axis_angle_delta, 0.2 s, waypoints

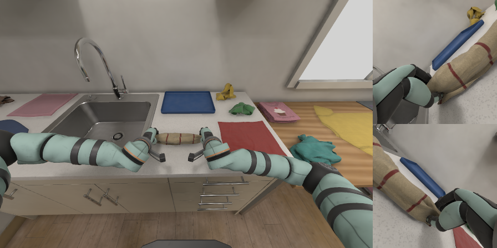R 520 -72 931, 43 5 -90, 90 0 43, 1, tips 13 35 103, 18 49 105, 3 49 105. L 518 135 932, 44 -5 -90, -90 0 -44, 0, tips 13 -36 102, 17 -48 104, 3 -47 104. Base. Head 0 35. Camera 153 0 1365, 73 0 -68, 0 -100 0

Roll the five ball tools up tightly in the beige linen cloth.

right position: -0.5 0.0 -0.1; rotation: 0.02 1.00 -0.02 1.0; gripper: 0.0; thumb: 0.1 1.0 -0.4; index: -0.2 -0.9 -0.3; middle: 0.0 -0.5 -0.2
left position: -0.5 0.0 -0.2; rotation: 0.04 1.00 0.00 1.0; thumb: 0.1 -1.0 -0.4; index: 0.0 0.8 -0.3; middle: 0.0 0.1 -0.1
base: 0.0 0.0 0.0
